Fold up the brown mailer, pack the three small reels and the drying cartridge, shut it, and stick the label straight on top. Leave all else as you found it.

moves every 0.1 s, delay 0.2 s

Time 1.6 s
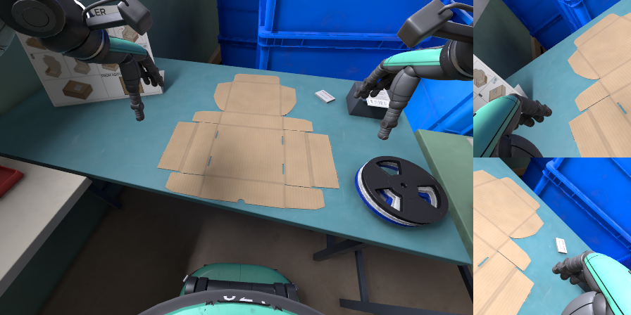C554 R566556319500600500507500600096t515488623i521606624m504606625r487607622l472604602e617557249 L451556333500600500494500400096t515512623i521394624m504394625r488393622l472396602e385548270 E503545

hold
R500498499 L500497500
R500492499e500493499 L500492499e502496500
R500485499e499485497 L500485499e503491498
R500479499501500500500e499478495 L500480499501500500500e504484496
R500476499e498477496 L500476498e504482497
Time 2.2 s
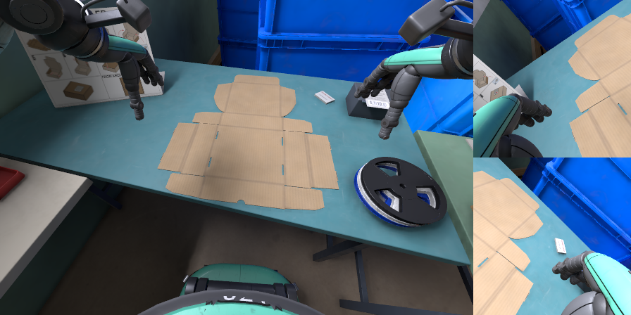C554 R566555319500600500507500600096t515488623i521606624m504606625r487607622l472604602e617558250 L451555334500600500494500400096t515512623i521394624m504394625r488393622l472396602e386549270 E503546

R500472499e497476500 L500472499e505481500
R500475500e497477499 L500475500e505481499
R500480501e498478497 L500479501e503480497
R500480500e498478496 L500481500e503480497
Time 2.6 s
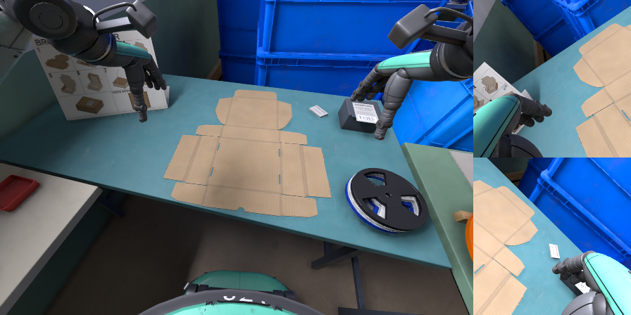C552 R567554323500600501507499600096t515488623i521606624m504606625r487607622l472604602e616559253 L452555338500600501494501400096t515512623i521394624m504394625r488393622l472396602e388552274 E503545

R500479499e498478497 L500480500e503481497
R499479500e498478497 L500479500e503480497
R499478500e498478498 L500478500e503479498
R500480500e499479497 L500480500e503481498
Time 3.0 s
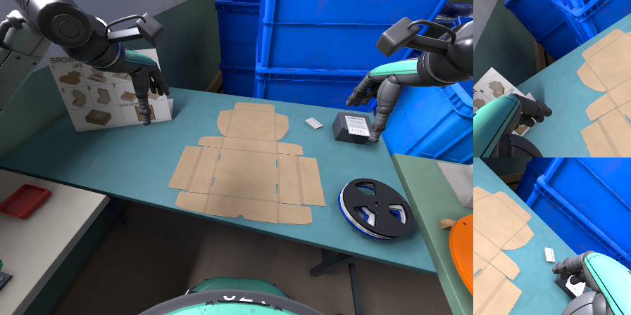C550 R567556327500600500507500600096t515488623i521606624m504606625r487607622l472604602e615559256 L452556342500600501494501400096t515512623i521394624m504394625r488393622l472396602e390554277 E503545

R500481500e499480497 L500481500e503482498
R500482501e498480497 L500481500e502482498
R500481501e498480498 L500481500e502481498
R500481500e498480498 L500482500e503482498
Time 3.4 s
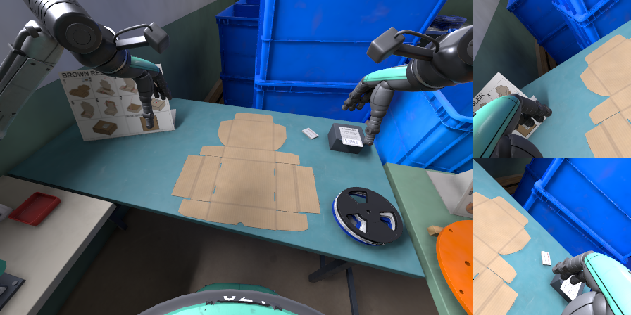C548 R567557330500600500508500600096t515488623i521606624m504606625r487607622l472604602e615560257 L452557344500600501494501400096t515512623i521394624m504394625r488393622l472396602e391556279 E503545

R500480500e498480498 L500481500e503482499
R500481500e498480498 L500481500e503483499
R500486500e499482497 L500485500e503485498
R500491500499500500500e499487496 L500491500499500500500e503489497
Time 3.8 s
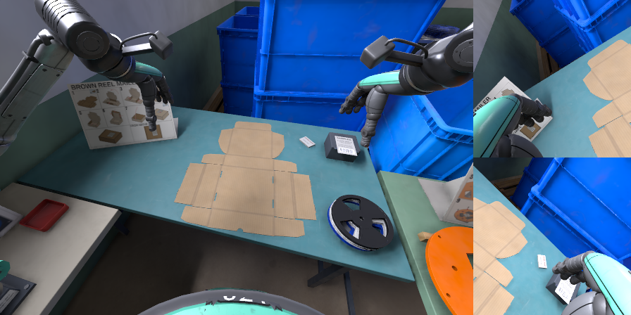C547 R567558332500600500508500600096t515488623i521606624m504606625r487607622l472604602e614561259 L452559347500600501494501400096t515512623i521394624m504394625r488393622l472396602e392557280 E503545

Le503496499
hold
hold
hold
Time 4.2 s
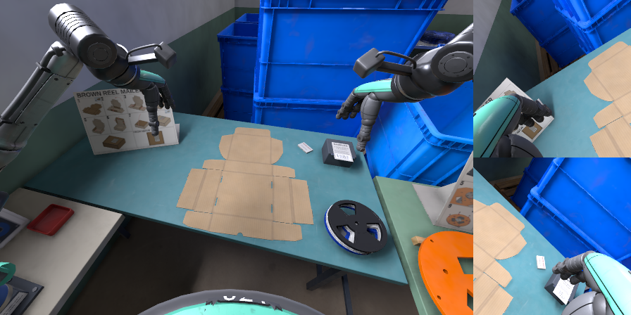C546 R567561333500600499507501600096t515488623i521606624m504606625r487607622l472604602e614561258 L453562348500600500494500400096t515512623i521394624m504394625r488393622l472396602e393559280 E503545

hold
B501501500
R500499500 L500499500 B505508498
B513520494
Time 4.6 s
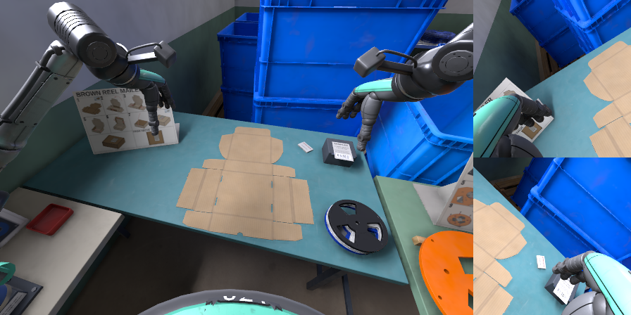C546 R567561333500600499508501600096t515488623i521606624m504606625r487607622l472604602e614561258 L453561348500600500494500400096t515512623i521394624m504394625r488393622l472396602e393559280 E503545

B521532491
B527541489
B531546488
B532546487
